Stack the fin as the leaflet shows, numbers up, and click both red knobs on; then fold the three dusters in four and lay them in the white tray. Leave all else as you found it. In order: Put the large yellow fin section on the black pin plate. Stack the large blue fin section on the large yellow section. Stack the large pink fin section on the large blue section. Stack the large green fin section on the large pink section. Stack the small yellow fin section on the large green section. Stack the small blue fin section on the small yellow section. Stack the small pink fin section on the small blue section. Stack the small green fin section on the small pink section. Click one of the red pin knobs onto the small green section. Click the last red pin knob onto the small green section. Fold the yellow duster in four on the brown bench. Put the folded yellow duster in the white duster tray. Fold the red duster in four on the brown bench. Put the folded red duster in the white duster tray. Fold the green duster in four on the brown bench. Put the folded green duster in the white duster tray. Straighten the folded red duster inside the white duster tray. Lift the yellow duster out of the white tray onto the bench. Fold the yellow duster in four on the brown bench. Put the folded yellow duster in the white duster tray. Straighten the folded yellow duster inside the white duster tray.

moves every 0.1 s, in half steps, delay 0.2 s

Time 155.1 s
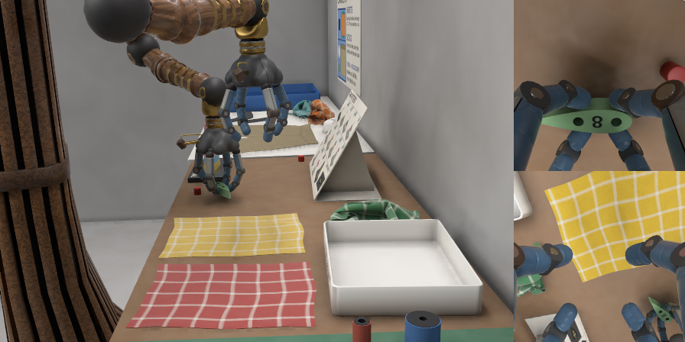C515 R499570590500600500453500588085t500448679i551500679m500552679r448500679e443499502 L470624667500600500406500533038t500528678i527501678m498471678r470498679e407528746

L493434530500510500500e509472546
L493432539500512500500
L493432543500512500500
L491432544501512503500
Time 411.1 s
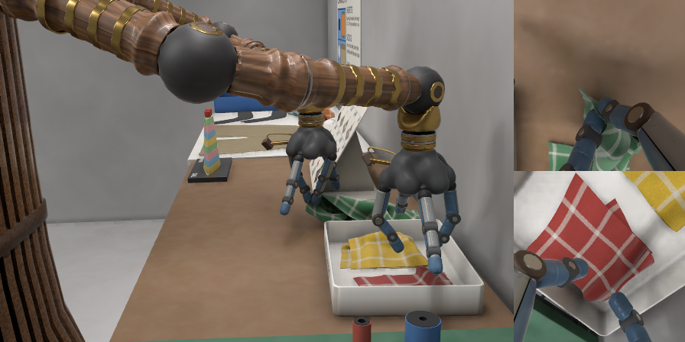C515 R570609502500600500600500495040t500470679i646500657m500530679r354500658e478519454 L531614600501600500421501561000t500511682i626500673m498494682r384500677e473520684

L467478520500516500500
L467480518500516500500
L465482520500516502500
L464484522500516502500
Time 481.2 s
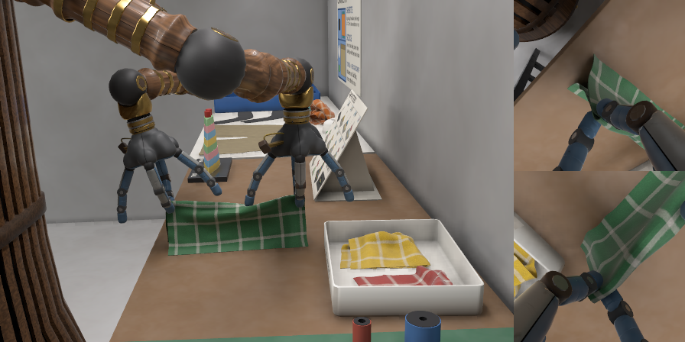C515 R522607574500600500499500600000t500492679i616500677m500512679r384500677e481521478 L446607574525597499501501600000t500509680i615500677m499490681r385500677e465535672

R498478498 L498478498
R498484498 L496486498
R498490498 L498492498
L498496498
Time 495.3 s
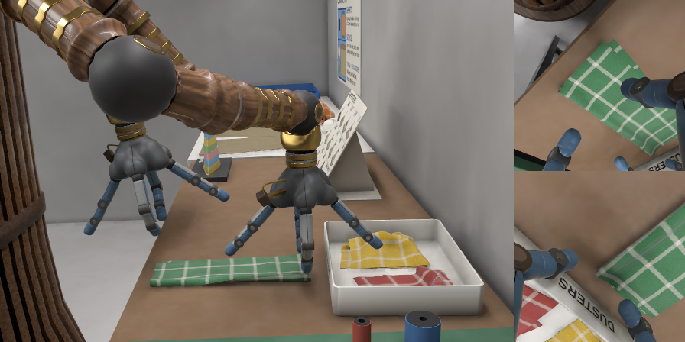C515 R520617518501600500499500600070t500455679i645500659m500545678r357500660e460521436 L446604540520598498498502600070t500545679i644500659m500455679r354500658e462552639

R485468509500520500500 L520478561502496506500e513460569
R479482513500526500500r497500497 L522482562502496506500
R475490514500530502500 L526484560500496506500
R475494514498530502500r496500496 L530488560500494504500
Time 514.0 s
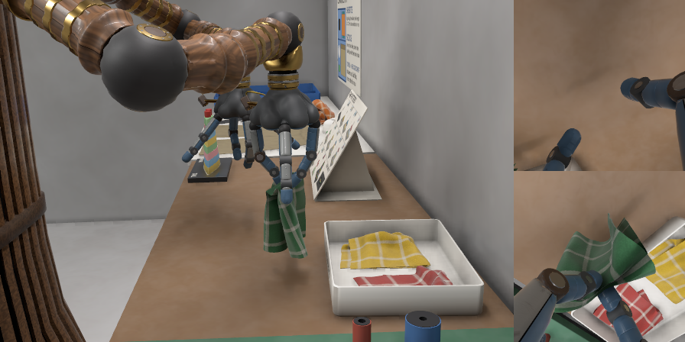C515 R513583530500600500600500495000t500491679i621500675m500510679r385500677e463519438 L489591614500600500470500596070t500545679i644500659m500455679r354500658e446511709

R503516492
R505520492
R507524490
R509526491e500502502
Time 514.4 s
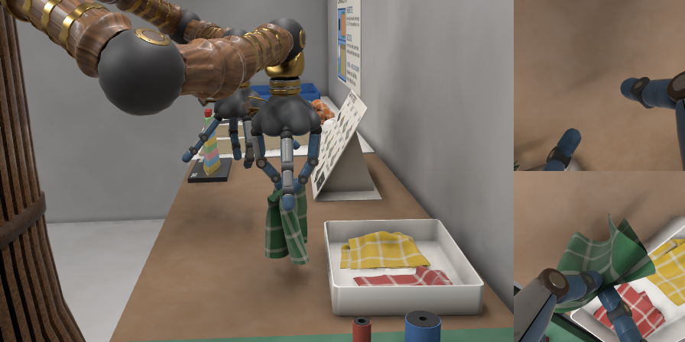C515 R513587529500600500600500495000t500491679i621500675m500510679r385500677e462520438 L489591614500600500470500596070t500545679i644500659m500455679r354500658e446511709

R511524493
R515520493
R517518493
R520518495
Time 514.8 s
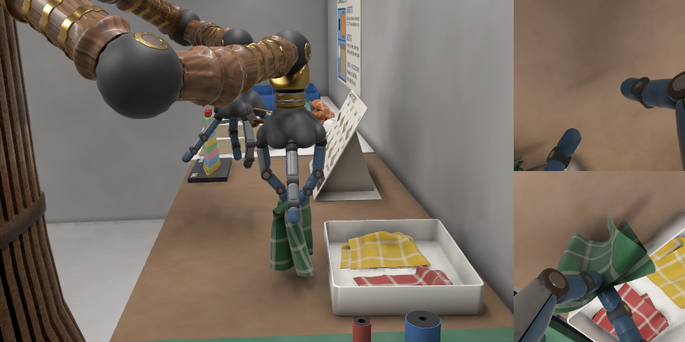C515 R516592527500600500600500495000t500491679i621500675m500510679r385500677e461521438 L489591614500600500470500596070t500545679i644500659m500455679r354500658e446511709

R522516495
R524514496
R526512498
R528510498
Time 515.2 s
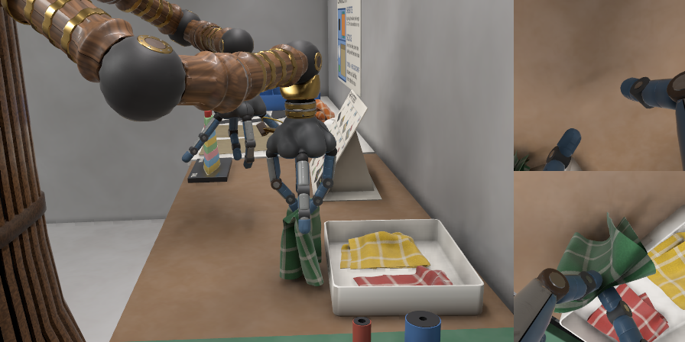C515 R521597526500600500600500495000t500491679i621500675m500510679r385500677e462522440 L489591614500600500470500596070t500545679i644500659m500455679r354500658e446511709

R528510498
R528510498e515492515
R528510498e515492515
R528510498e515496517
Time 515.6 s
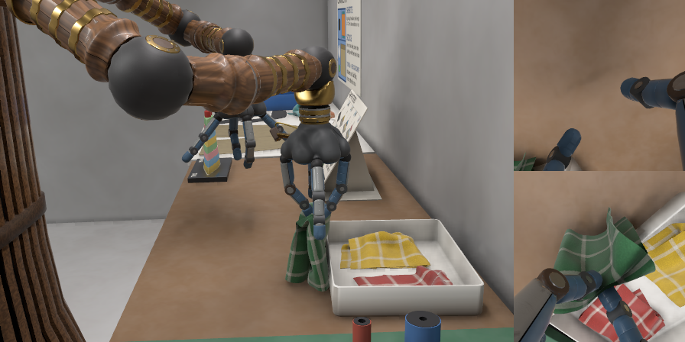C515 R527600526499600500600501495000t500491679i621500675m500510679r385500677e464522443 L489591614500600500470500596070t500545679i644500659m500455679r354500658e446511709

R528510498
R528510496
R528510498
R528508498
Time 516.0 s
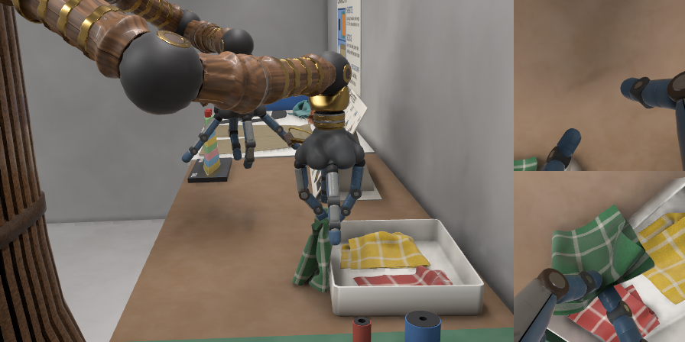C515 R534602526499600500600501495000t500491679i621500675m500510679r385500677e467521446 L489591614500600500470500596070t500545679i644500659m500455679r354500658e446511709

R528508496
R528510498
R528508498
R530508498e517492521
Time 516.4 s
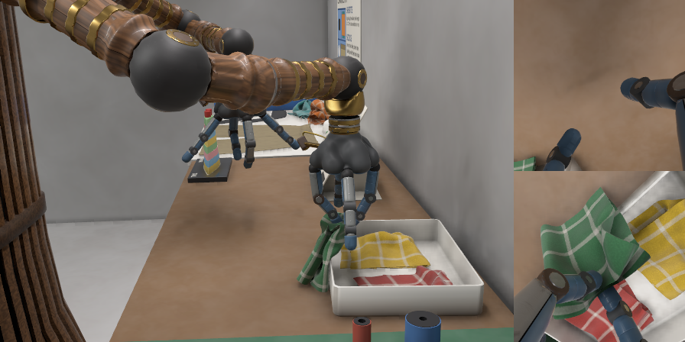C515 R541605525499600500600501495000t500491679i621500675m500510679r385500677e470521450 L489591614500600500470500596070t500545679i644500659m500455679r354500658e446511709

R530510498e518490523
R528510496
R526510498
R526512498
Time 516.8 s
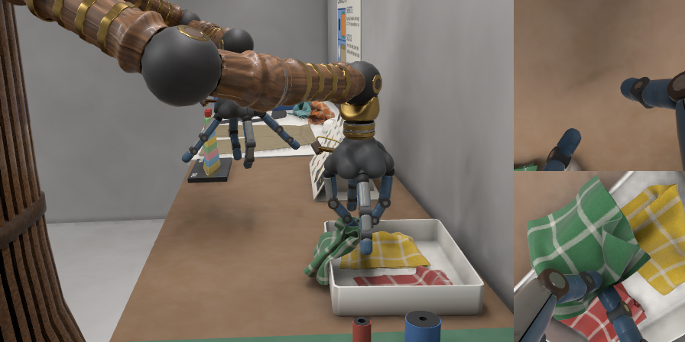C515 R548608525499600500600501495000t500491679i621500675m500510679r385500677e473519454 L489591614500600500470500596070t500545679i644500659m500455679r354500658e446511709

R526514498
R526514496
R524514498
R524516498500498498500
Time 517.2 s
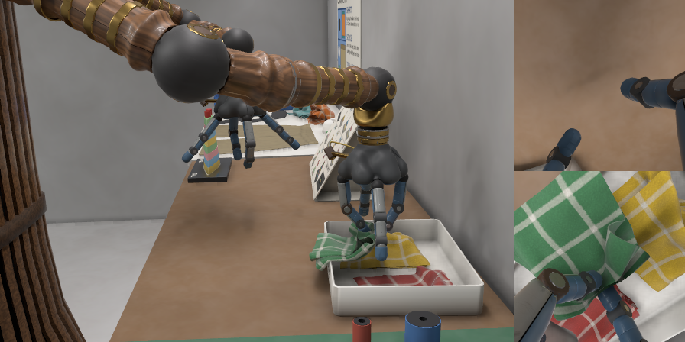C515 R555611525499600500600501495000t500491679i621500675m500510679r385500677e476519460 L489591614500600500470500596070t500545679i644500659m500455679r354500658e446511709

R524518496
R524518498
R524518498
R522518497
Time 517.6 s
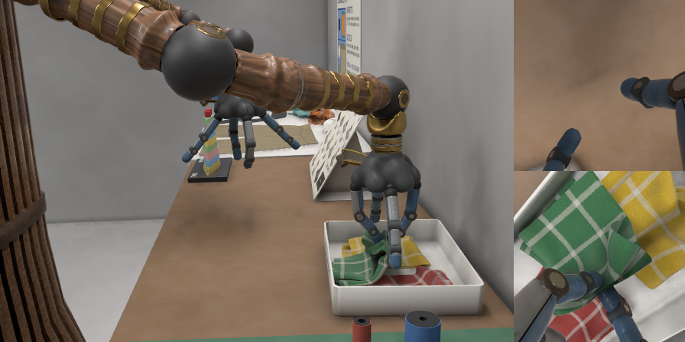C515 R561615524499600500600501496000t500491679i621500675m500510679r385500677e478519465 L489591614500600500470500596070t500545679i644500659m500455679r354500658e446511709

R522518497
R520518497
R520516497
R518514497
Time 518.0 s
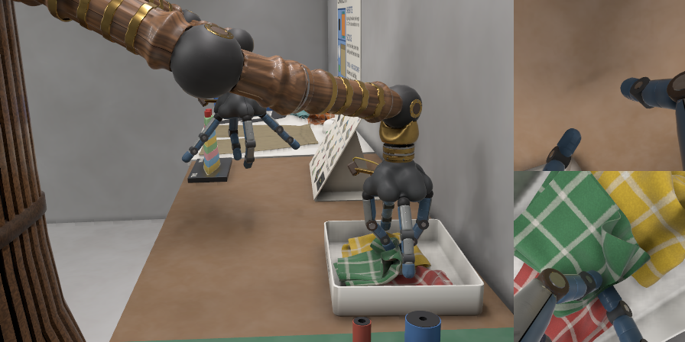C515 R567620524499600500600501496000t500491679i621500675m500510679r385500677e480520473 L489591614500600500470500596070t500545679i644500659m500455679r354500658e446511709

R512512497
R508510499
R508508499
R504504498
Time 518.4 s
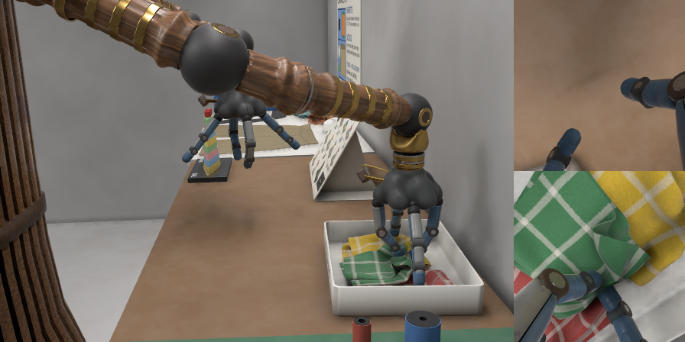C515 R571623524499600500600501496000t500491679i621500675m500510679r385500677e482520480 L489591614500600500470500596070t500545679i644500659m500455679r354500658e446511709

R500502498
hold
hold
hold
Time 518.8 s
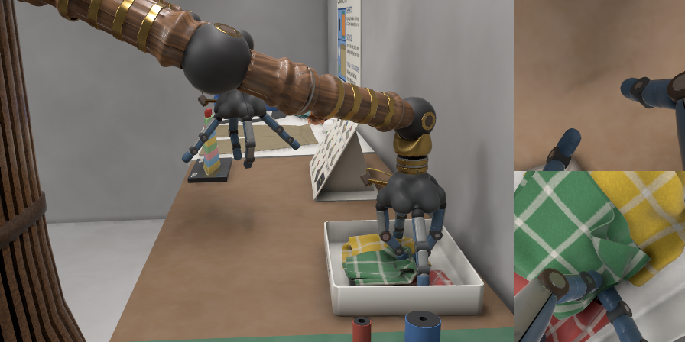C515 R573625524500600500600500496000t500491679i621500675m500510679r385500677e483520483 L489591614500600500470500596070t500545679i644500659m500455679r354500658e446511709

hold
hold
R496496498
hold
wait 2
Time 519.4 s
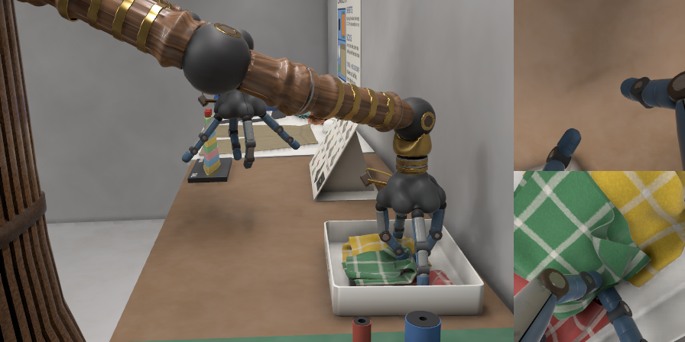C515 R573625524500600500600500496000t500491679i621500675m500510679r385500677e483520482 L489591614500600500470500596070t500545679i644500659m500455679r354500658e446511709

R498498498t500520486i502500498m500470478r497500499
R500496498t500504494i511500493m500489490r486500493
R500496498t500486499i519500487m500511498r474500484
R500496498t500481501i521500485m500520501r478500486
R500496498t500479502i515500488m500523503r484500489
R500494500t500490502m500514503r491500493
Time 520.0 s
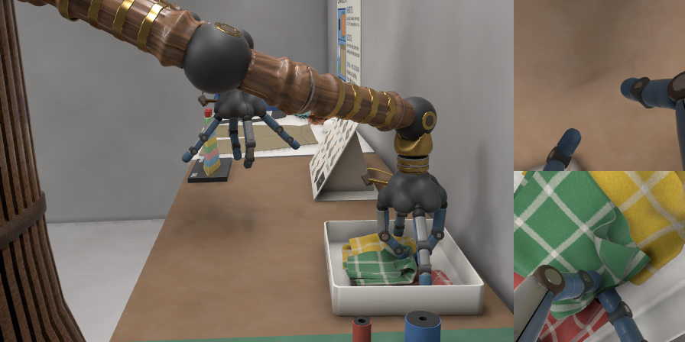C515 R574625524500600500600500496002t500488676i631500669m500510675r372500671e483519483 L489591614500600500470500596070t500545679i644500659m500455679r354500658e446511709

R500494500m500504501
R500496498t500501500
R500496498
R500496498
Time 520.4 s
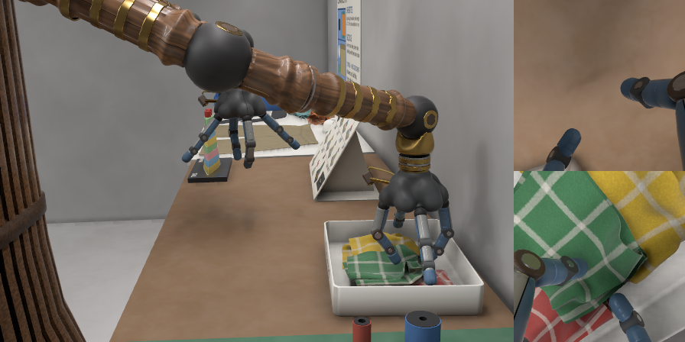C515 R574624524500600500600500496042t500469679i645500658m500531679r354500658e483519484 L489591614500600500470500596070t500545679i644500659m500455679r354500658e446511709

R500496496
R500496498
R500494498
R500494498
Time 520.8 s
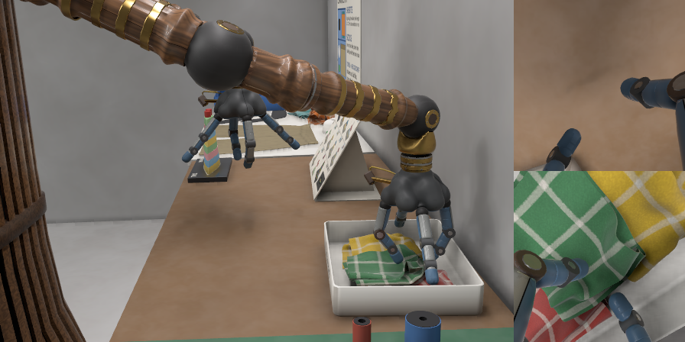C515 R575624524500600500600500496040t500470679i646500657m500530679r354500658e484518485 L489591614500600500470500596070t500545679i644500659m500455679r354500658e446511709

R498494498
R496492498
R496488498
R496482498e510486505
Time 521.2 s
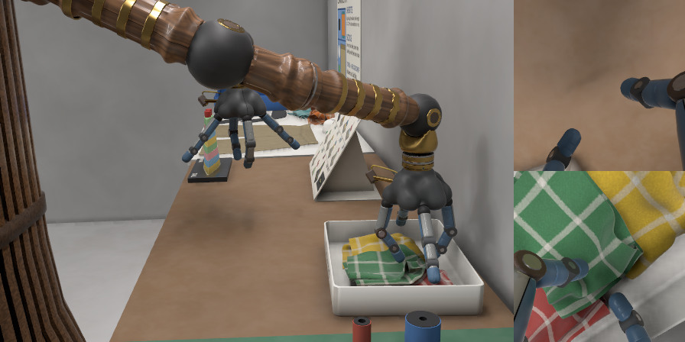C515 R576623524500600500600500496040t500470679i646500657m500530679r354500658e484518485 L489591614500600500470500596070t500545679i644500659m500455679r354500658e446511709

R496476498
R496472496
R494468498
R492466497
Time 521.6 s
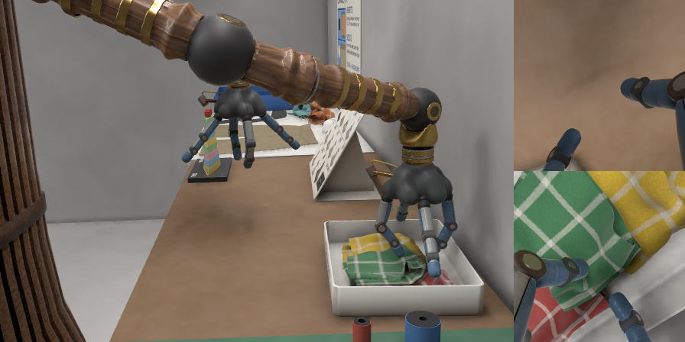C515 R576620523500600500600500496040t500470679i646500657m500530679r354500658e485516483 L489591614500600500470500596070t500545679i644500659m500455679r354500658e446510709

R486468499
R482470499
R478470499
R474472498
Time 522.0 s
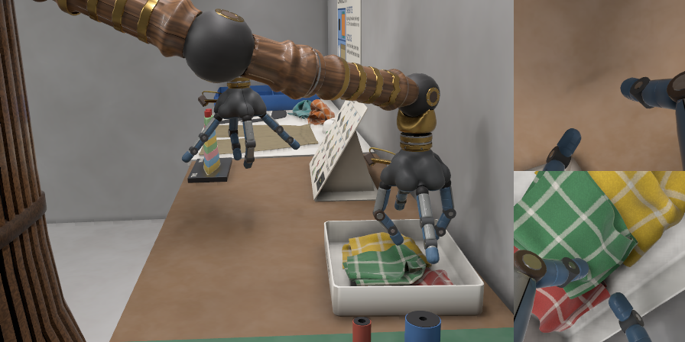C515 R575613524500600500600500496040t500470679i646500657m500530679r354500658e484514477 L489591614500600500470500596070t500545679i644500659m500455679r354500658e446511709

R476474498
R478478499
R482482501
R486486499
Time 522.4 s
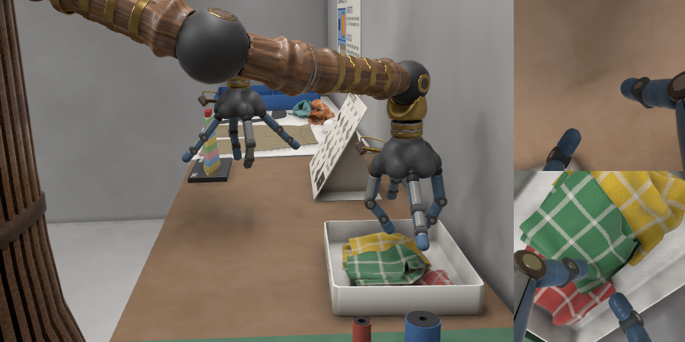C515 R570607524501600500600499496040t500470679i646500657m500530679r354500658e482514469 L489591614500600500470500596070t500545679i644500659m500455679r354500658e446511709

R492490499e506492502
R494494498
R496494498
hold
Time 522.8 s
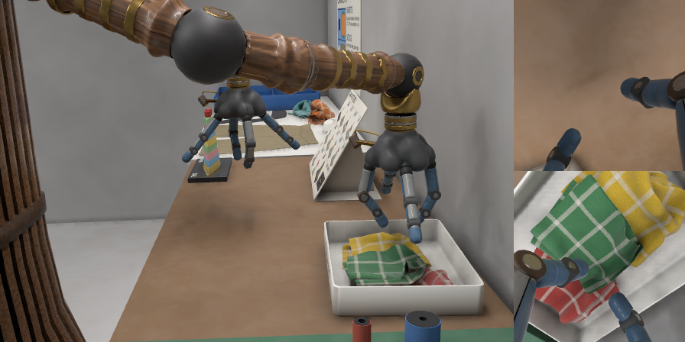C515 R567604524500600500600500496040t500470679i646500657m500530679r354500658e482513466 L489591614500600500470500596070t500545679i644500659m500455679r354500658e446511709

R498498498
hold
Rt500502500m500498500
R496498496t500504500m500495500
R496500494t500504500
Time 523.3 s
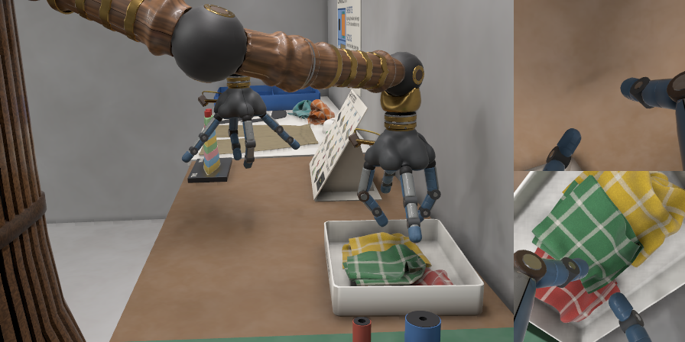C515 R567604524500600500600500496040t500470679i646500657m500530679r354500658e482513466 L489591614500600500470500596070t500545679i644500659m500455679r354500658e446511709

R497502490t500503499i500500501m500496498
R497504486t500509496i497500503m500487494r503500503
R497506482t500501499i500500501m500498499r501500500
R497506478t500504498i496500504m500493497r502500502
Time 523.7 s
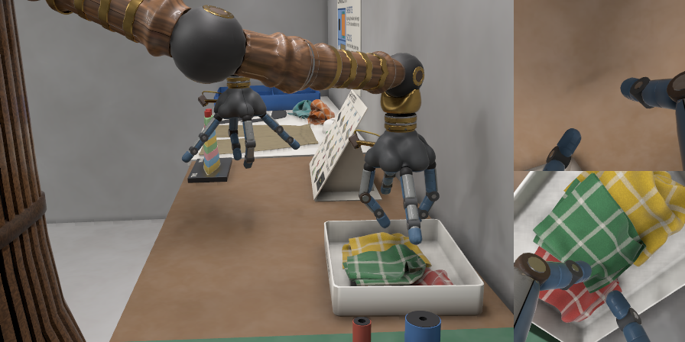C515 R567604522500600500600500496030t500475678i646500657m500524678r354500658e481513465 L489591614500600500470500596070t500545679i644500659m500455679r354500658e446511709

R496508472t500506497i492500506m500490495r506500505
R496510470i492500506r508500506
R496512466i492500506m500493497r508500506
R496514464500502500500t500492505i508500493m500513507r493500494
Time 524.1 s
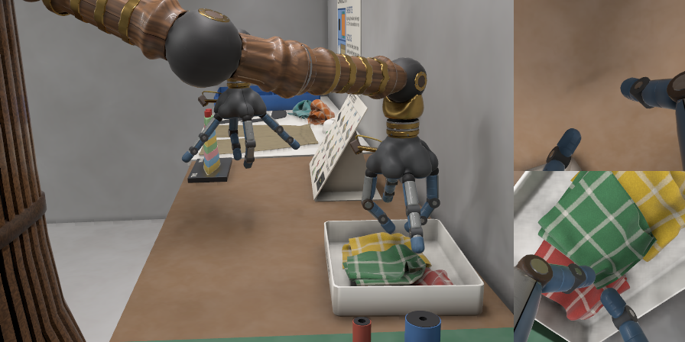C515 R567606517500600500600500496012t500482674i639500663m500513673r359500662e480514463 L489591614500600500470500596070t500545679i644500659m500455679r354500658e446511709

R496514466e496500494
R496512466t500492504m500511506
R496514466t500498501m500504502
R496518472
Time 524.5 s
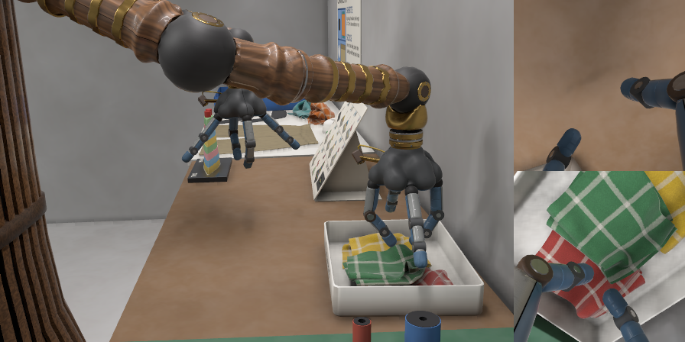C515 R567610510500600500600500495025t500477678i644500659m500522678r355500659e478515459 L489591614500600500470500596070t500545679i644500659m500455679r354500658e446511709

R496522476t500501500
R495526478500500500500
R497530480
R497532484
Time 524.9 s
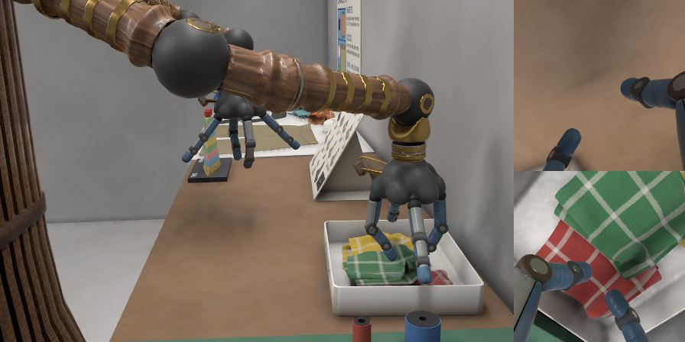C515 R566615504500600500600500495028t500476679i646500657m500523679r354500657e476517457 L489591614500600500470500596070t500545679i644500659m500455679r354500658e446511709

R497530490500500500500
R498528494
R498526496
R496524498
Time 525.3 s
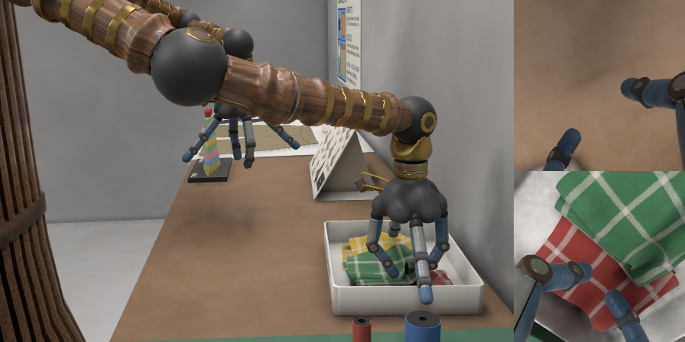C515 R566622501499600500600501495027t500476679i646500657m500523679r354500657e475520459 L489591614500600500470500596070t500545679i644500659m500455679r354500658e446511709

R496518500
R498512500e507498515
R498506500
R498502498
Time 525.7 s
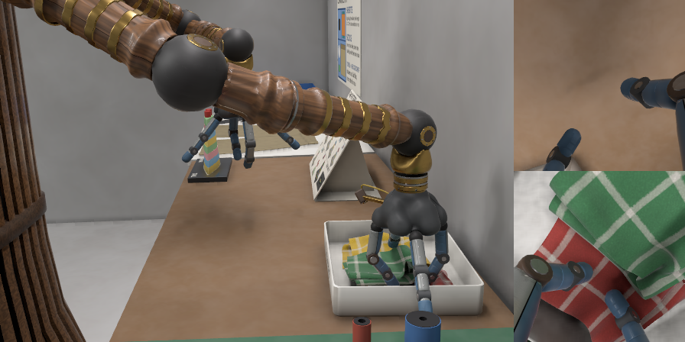C515 R566627501499600500600501495027t500476679i646500657m500523679r354500657e475523462 L489591614500600500470500596070t500545679i644500659m500455679r354500658e446511709

hold
hold
hold
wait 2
R496502500
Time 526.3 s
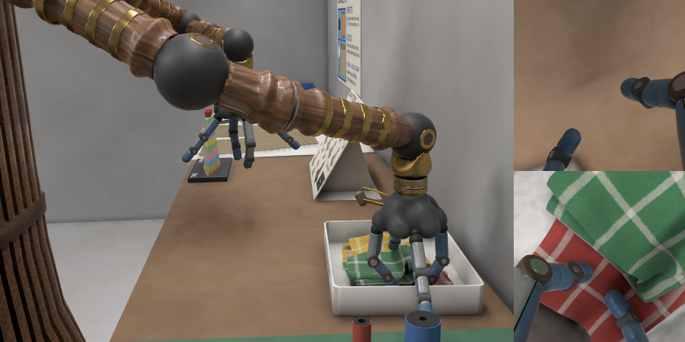C515 R566628501500600500600500495027t500476679i646500657m500523679r354500657e475522462 L489591614500600500470500596070t500545679i644500659m500455679r354500658e446511709

R496506500
hold
hold
Rm501501501
Rt500499501
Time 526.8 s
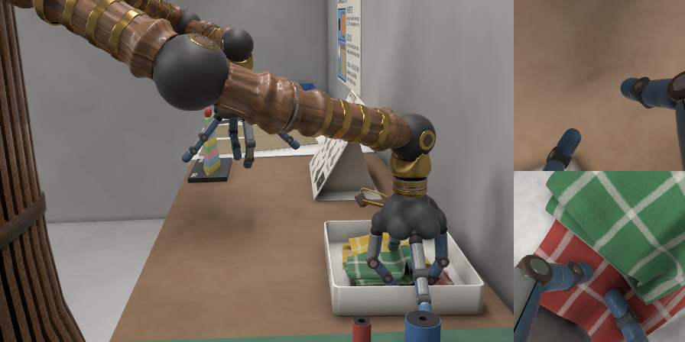C515 R566629501500600500600500495027t500477679i646500657m500523679r354500657e475523462 L489591614500600500470500596070t500545679i644500659m500455679r354500658e446511709

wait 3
R494502498m501502501
R492502499
R488502499
R482502499
R478502501t500498501m500501500
R476502500
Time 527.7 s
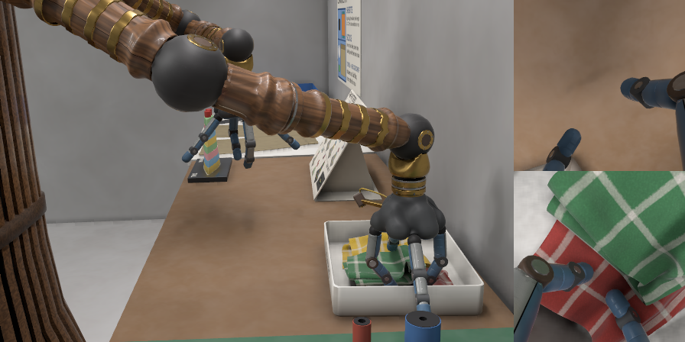C515 R565629501500600500600500495027t500477679i646500657m500524679r354500657e474523461 L489591614500600500470500596070t500545679i644500659m500455679r354500658e446511709

R476502500
R478502501
R480502501
R482502499t500497501
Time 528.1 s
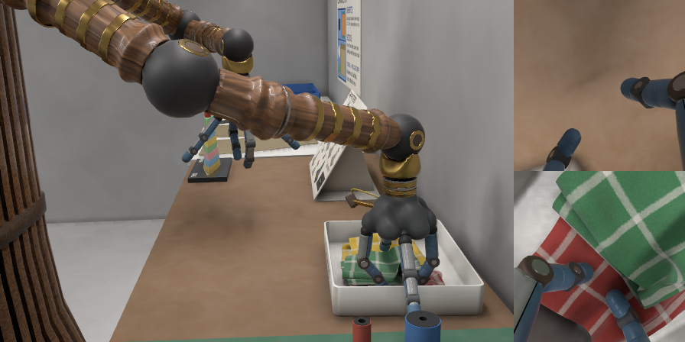C515 R561629501500600500600500495027t500477679i646500657m500524679r354500657e472524457 L489591614500600500470500596070t500545679i644500659m500455679r354500658e446511709

R484502501
R488502499
R492502499m500500501
hold
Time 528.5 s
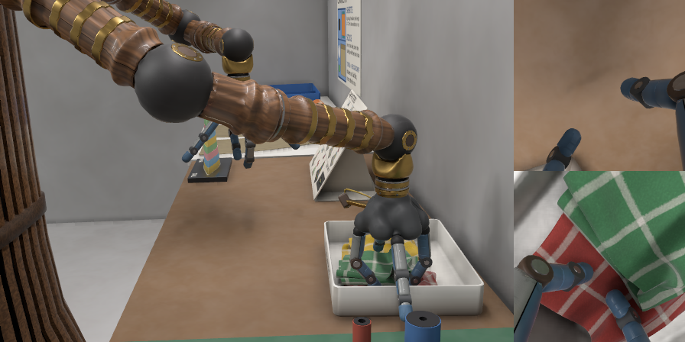C515 R558629501500600500600500495028t500477679i646500657m500524679r354500657e470526455 L489591614500600500470500596070t500545679i644500659m500455679r354500658e446511709

Rt500497501
hold
Rt500495501m500504500
R496500498t500494501m500505500
R496496498t500494501m500506501
R498490498m500505501
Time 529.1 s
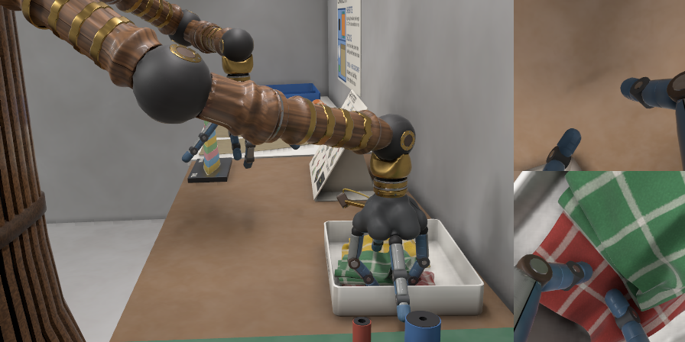C515 R557629501500600500600500495028t500476679i646500657m500523679r354500657e469526454 L489591614500600500470500596070t500545679i644500659m500455679r354500658e446511709

R500486498t500497501
R500480498t500501500m500499500
R502476498t500499500m500502500e510484501
R510476499500500498500t500499499
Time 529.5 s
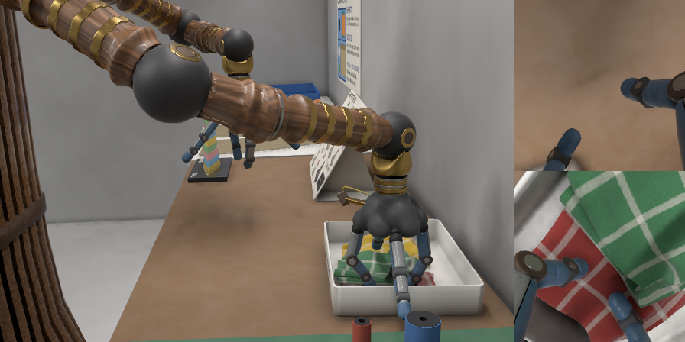C515 R558627501500600500600500495039t500470680i646500657m500529679r354500657e469525454 L489591614500600500470500596070t500545679i644500659m500455679r354500658e446511709

R518478497500500496500t500499499
R524480496500500494500
R528484496500500494500
R530490496500500496500
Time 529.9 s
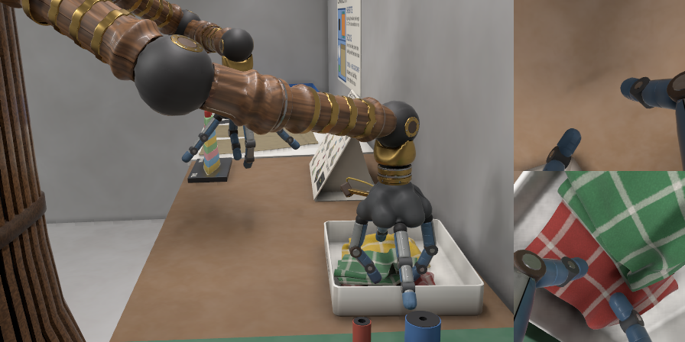C515 R560622500501600500600499495042t500469679i646500657m500530679r354500657e471522453 L489591614500600500470500596070t500545679i644500659m500455679r354500658e446511709

R530494496500500496500
R530498498
R530502498
R524508500
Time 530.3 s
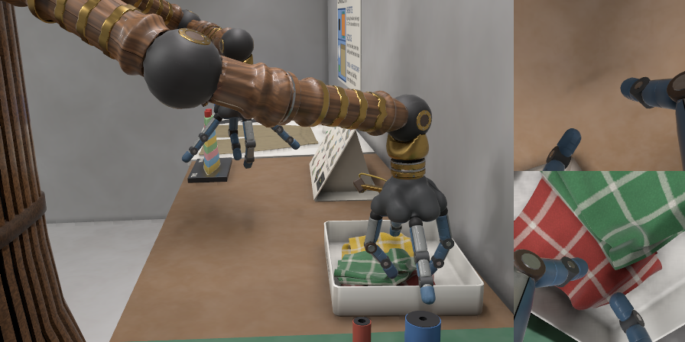C515 R568620500504600500600496495042t500469679i646500657m500531679r354500657e473520456 L489591614500600500470500596070t500545679i644500659m500455679r354500658e446511709

R516514497
R508518497
R500520498
R496520498
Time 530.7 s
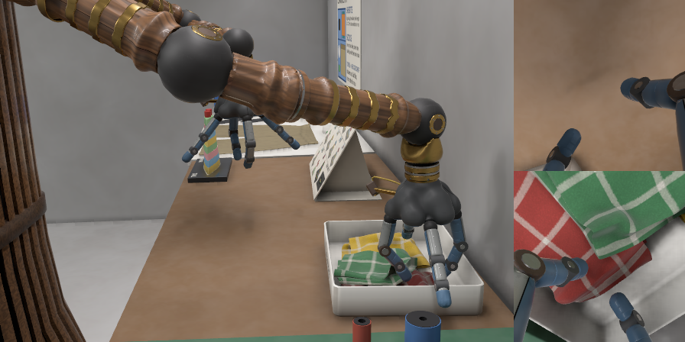C515 R574622499504600500600496495042t500469679i646500657m500531679r354500657e477520463 L489591614500600500470500596070t500545679i644500659m500455679r354500658e446511709

R496516500
R498510500
R498504500
hold
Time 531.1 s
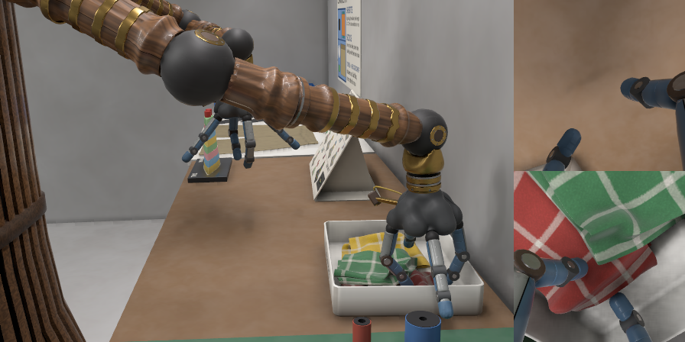C515 R574627499505600500600495495042t500469679i646500657m500531679r354500657e477521466 L489591614500600500470500596070t500545679i644500659m500455679r354500658e446511709

hold
hold
hold
Rt500504500m500494499
hold
